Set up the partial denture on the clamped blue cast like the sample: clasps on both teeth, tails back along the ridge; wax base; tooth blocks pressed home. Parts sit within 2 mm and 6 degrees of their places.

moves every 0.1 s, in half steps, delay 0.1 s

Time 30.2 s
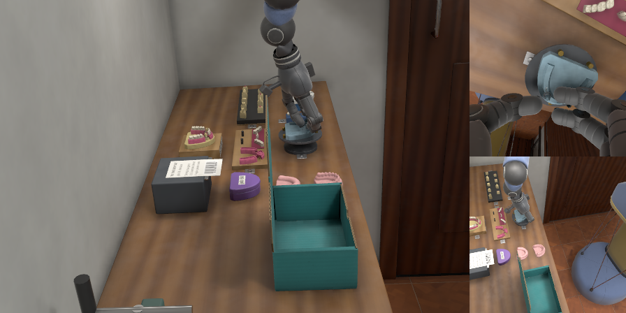C527 R534645572526596514470494595012t500481659i515517660m485516660e556512646

R503498497499502509500
R504498499498502513500
R504496499499500515500
R506496498498500513500
R504498499496502514500
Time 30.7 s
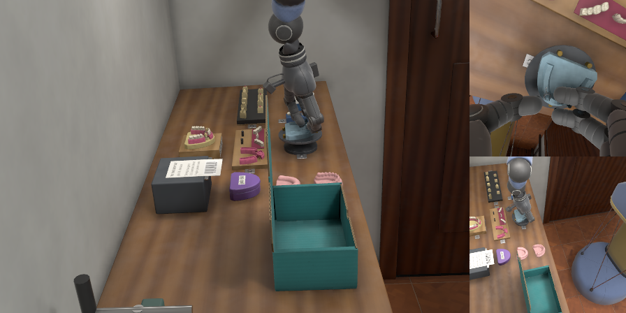C527 R535645572516598513471492595013t500481659i515517660m485516660e559512650

R504498499496500514500
R503498497498500513500
R503498497498502513500
R504498499498502513500
R506498498498500513500
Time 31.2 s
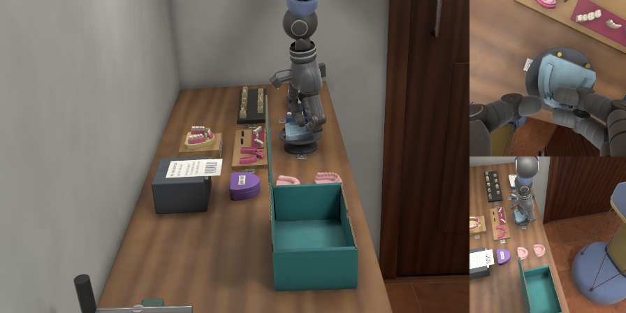C527 R535645572506599510473492596013t500481659i515517660m485516660e562512655

R506498498497500511500
hold
hold
hold
Rt500506500i500495500m500495500
R501496497501500502500
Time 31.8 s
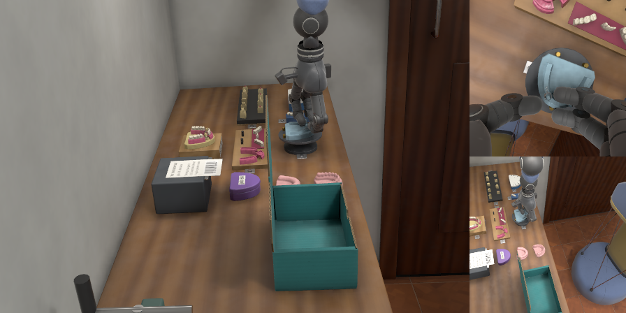C527 R535645572498600508474491596013t500481659i515517660m485516660e564513658

Ri500495500m500495500
Rt500504500i500495500m500495500
Rt500504500i500495500m500495500
Rt500504500i500495500
Rt500500499i500499499m500500499
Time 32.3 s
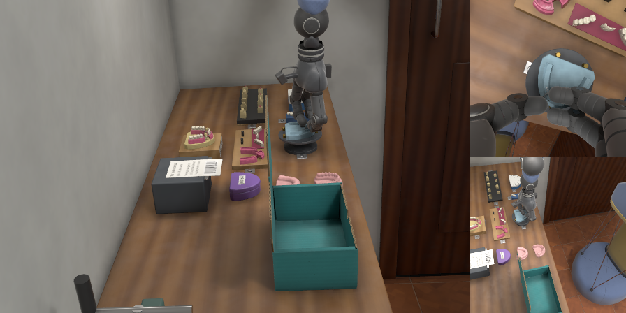C527 R535645572498600509474491596000t500488659i515510661m485509660e564513658

Rt500502498i500498498m500500499
Rt500502497m500500499
Rt500503498i500496498m500498499
hold
Rt500502499i500498499m500499500
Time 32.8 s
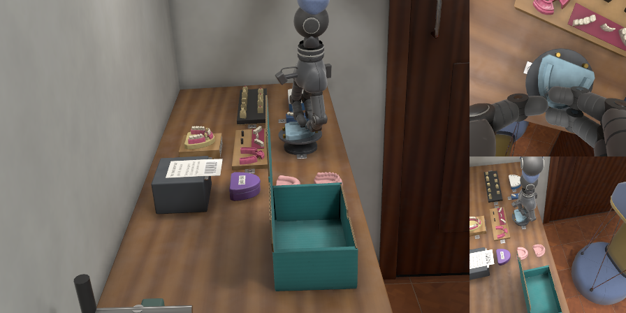C527 R535645572498600509474491596000t500488659i515510660m485507659e564513658

Rt500500501i500499500m500501500
Rt500498500i500502500m500503501
Rt500497500i500503500m500505501
Rt500495500i500505500m500505500
Rt500495500i500505500m500507500
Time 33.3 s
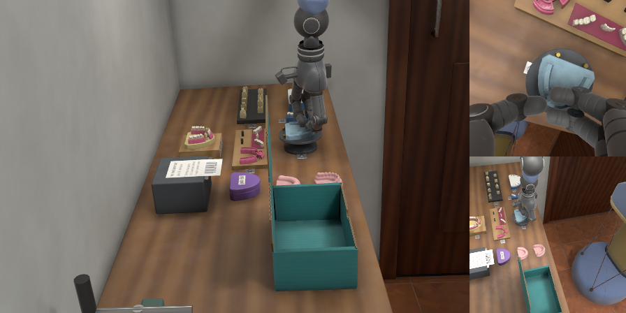C527 R535645572498600509474491596004t500486659i515513660m485511660e564513658

hold
hold
hold
hold
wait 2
R502482499500502500500
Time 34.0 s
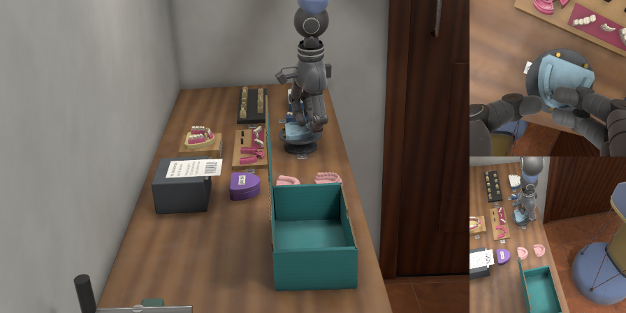C527 R535645572498600509474491596011t500482659i515516660m485516660e564513658

R499470498500506500500e509484503
R489472493498522501500
R478482490498540501500
R469492489498554501500
R465494488496560501500e492510494
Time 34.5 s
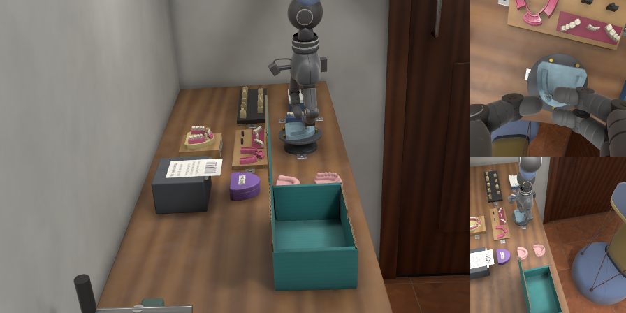C527 R530640570500600507501493600011t500482659i515516660m485516660e564511657

R464494486497564503500
R464492486497564503500
R464494486497564503500
R464494486497564503500e491514499
R464496486497564503500e491514497
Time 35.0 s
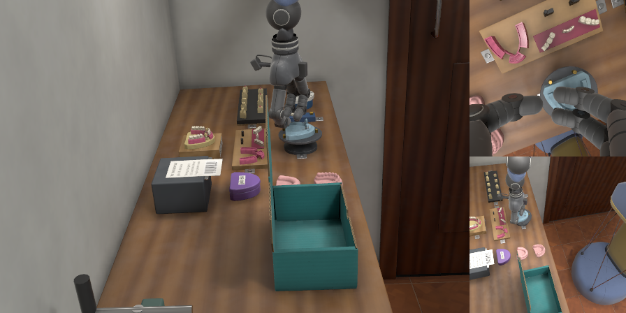C527 R520639567501600504558496582011t500482659i515516660m485516660e561514655

R466498486497562503500e491516497
R467504488497562503500e491520497
R467510488497560503500e487522494
R467520488499558503500
R469528487499558503500
